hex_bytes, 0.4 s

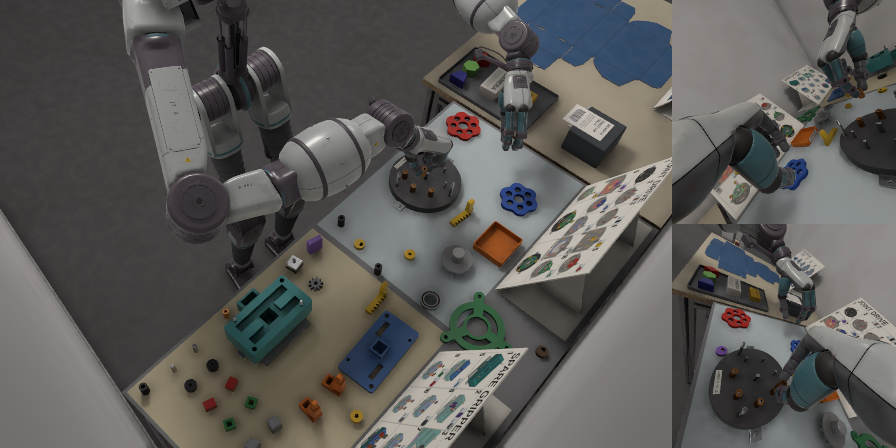R 253 1277 1021, 3 100 1, 96 -3 27, 0, tips 21 43 153, 24 72 154, 8 56 78. L 470 1280 1120, -1 88 -47, 1 47 88, 30, tips 21 -33 153, 30 -83 155, 6 -83 155. Base. Camera 2249, 2 83 56, 100 -3 0

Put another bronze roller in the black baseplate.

7FDABE9637F48027E4FFF800800800800800800800800800800800800800800800BF9800800800800800800800800800800800800
